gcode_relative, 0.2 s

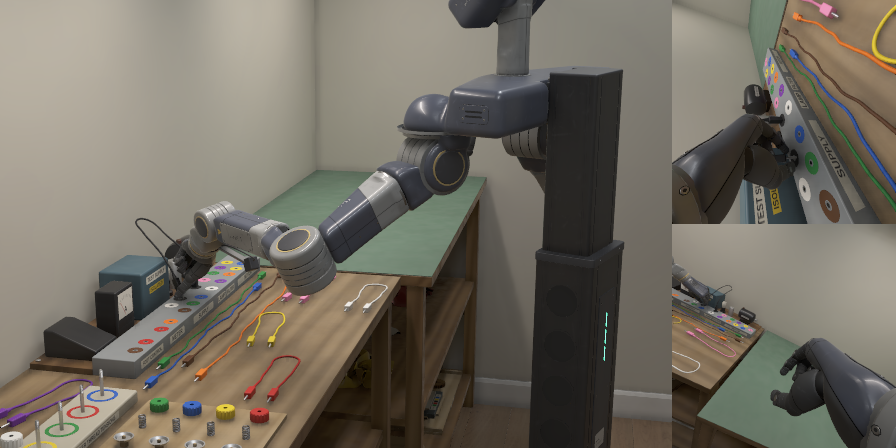R 364 -359 241, 22 36 -91, 88 32 34, 14, tips 15 26 125, 15 67 125, 6 44 74, -10 40 66, -21 39 60. L 620 297 52, 52 26 -81, -45 89 0, 5, tips 15 -32 124, 16 -62 125, 6 -43 70, -10 -40 64, -21 -39 58. Base. Camera -783 1765 681, 55 -80 -24, -82 -57 0

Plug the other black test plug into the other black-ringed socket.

T1 G91 G1 X-0.3 Y-0.1 Z0.1 A0.0 B0.0 C0.0 S14.3
T2 G91 G1 X2.7 Y-0.4 Z10.5 A0.4 B-0.7 C2.2 S11.9
T2 M100 (index) -0.6 -2.4 -0.4
T2 M100 (middle) 0.2 -0.1 1.4
T2 M100 (ring) 0.5 0.5 1.0
